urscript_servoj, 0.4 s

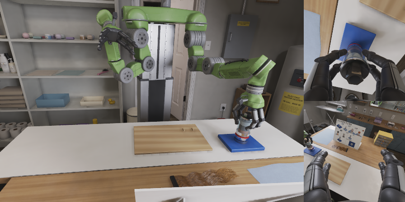R joints 67 -23 83 110 131 -150 131, 378 -345 411, 89 11 -45, 19 -97 15, 126, tips 18 -74 147, 18 74 147, -18 74 147, -18 -74 147. L joints -3 29 55 22 50 -135 61, 636 168 106, 0 0 -100, -99 -13 0, 35, tips 19 26 146, 18 -25 146, -18 -28 146, -18 29 146. Torso joints 714. Base. Camera 1125 -434 468, -88 29 -38, 30 95 3
servoj([1.1719, -0.4005, 1.4457, 1.9172, 2.2879, -2.6161, 2.2887]) # right
rq_move(0) # right
set_thumb([0.018, -0.074, 0.147]) # right
set_index([0.018, 0.074, 0.147]) # right
set_middle([-0.018, 0.074, 0.147]) # right
set_ring([-0.018, -0.074, 0.147]) # right
servoj([-0.0535, 0.5012, 0.9592, 0.3892, 0.8723, -2.3494, 1.0606]) # left
rq_move(184) # left
set_thumb([0.019, 0.026, 0.146]) # left
set_index([0.018, -0.025, 0.146]) # left
set_middle([-0.018, -0.028, 0.146]) # left
set_ring([-0.018, 0.029, 0.146]) # left
set_torso([0.714])
set_base([0.000, 0.000, 0.0000])

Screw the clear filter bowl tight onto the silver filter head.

servoj([-0.0542, 0.5122, 0.8598, 0.5250, 0.9304, -2.4353, 0.2710]) # left
rq_move(215) # left
set_thumb([0.019, 0.015, 0.143]) # left
set_index([0.018, -0.008, 0.141]) # left
set_middle([-0.018, -0.009, 0.141]) # left
set_ring([-0.018, 0.009, 0.140]) # left
